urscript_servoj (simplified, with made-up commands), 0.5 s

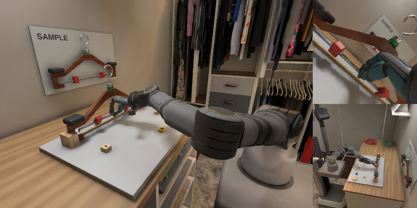R joints -66 78 -91 110 145 46 -73, 635 49 902, 55 3 -83, 83 -2 55, 2, tips 13 31 105, 19 44 106, 4 46 106. Torso joints 431. Base. Camera 163 520 1166, 45 -83 -33, -88 -48 0
servoj([-1.1577, 1.3687, -1.5809, 1.9166, 2.5257, 0.7984, -1.2675])
rq_move(249)
set_thumb([0.013, 0.031, 0.105])
set_index([0.019, 0.044, 0.106])
set_middle([0.004, 0.046, 0.106])
set_torso([0.431])
set_base([0.000, 0.000, 0.0000])

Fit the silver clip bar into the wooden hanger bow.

servoj([-1.1641, 1.3809, -1.5899, 1.9139, 2.5137, 0.7859, -1.2772])
rq_move(255)
set_thumb([0.015, 0.042, 0.102])
set_index([0.018, 0.038, 0.104])
set_middle([0.004, 0.042, 0.104])
set_base([0.000, 0.000, -0.0001])
